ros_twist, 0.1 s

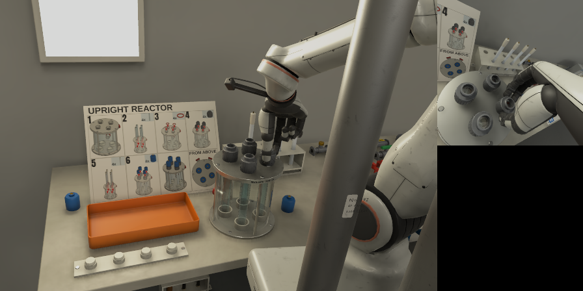R 432 83 227, 0 0 -100, 89 -46 0, 36, tips 21 37 177, 34 95 178, 9 95 178, -14 57 93, -30 55 85. Base. Camera -405 374 642, 89 -16 -42, -15 -99 7

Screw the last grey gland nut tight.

twist: {linear: {x: 0.000, y: 0.000, z: 0.000}, angular: {x: 0.00, y: 0.00, z: -1.64}}
gripper: {position: 0.018}
thumb: {thumb_x: 0.007, thumb_y: 0.051, thumb_z: -0.018}
index: {index_x: -0.004, index_y: -0.028, index_z: -0.012}
middle: {middle_x: 0.000, middle_y: -0.026, middle_z: -0.013}
ring: {ring_x: 0.000, ring_y: 0.000, ring_z: 0.000}
little: {little_x: 0.000, little_y: 0.000, little_z: 0.000}
cmd_vel: {linear: {x: 0.000, y: 0.000}, angular: {z: 0.00}}
